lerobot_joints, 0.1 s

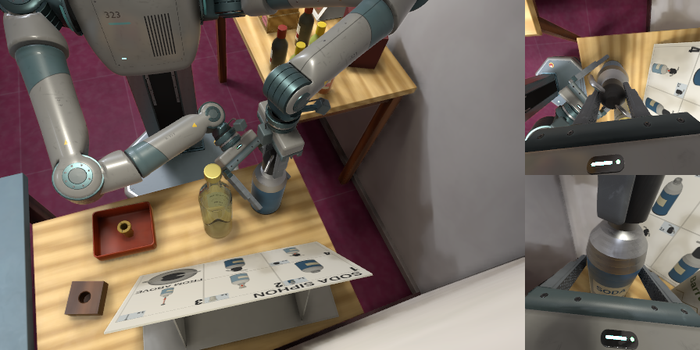R joints 70 -3 -100 113 6 -83 86, 520 265 88, 71 52 -47, 60 -80 1, 115. L joints 127 47 -122 120 109 -75 164, 509 258 215, 0 0 -100, 98 17 0, 49. Torso joints 647. Base. Camera 905 79 922, -46 18 -87, 24 97 8
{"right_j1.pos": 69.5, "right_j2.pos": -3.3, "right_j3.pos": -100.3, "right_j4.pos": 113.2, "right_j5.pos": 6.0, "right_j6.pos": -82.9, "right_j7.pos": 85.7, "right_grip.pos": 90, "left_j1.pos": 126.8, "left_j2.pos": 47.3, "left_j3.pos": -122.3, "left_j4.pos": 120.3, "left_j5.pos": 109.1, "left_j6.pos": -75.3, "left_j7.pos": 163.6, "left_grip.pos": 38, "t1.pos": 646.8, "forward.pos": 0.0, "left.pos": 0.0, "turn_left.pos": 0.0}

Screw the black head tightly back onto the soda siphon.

{"right_j1.pos": 69.4, "right_j2.pos": -3.6, "right_j3.pos": -100.4, "right_j4.pos": 111.8, "right_j5.pos": 5.9, "right_j6.pos": -81.7, "right_j7.pos": 85.6, "right_grip.pos": 90, "left_j1.pos": 126.6, "left_j2.pos": 47.1, "left_j3.pos": -122.5, "left_j4.pos": 120.2, "left_j5.pos": 109.0, "left_j6.pos": -75.2, "left_j7.pos": 163.7, "left_grip.pos": 30, "t1.pos": 646.9, "forward.pos": -0.1, "left.pos": 0.1, "turn_left.pos": 0.0}
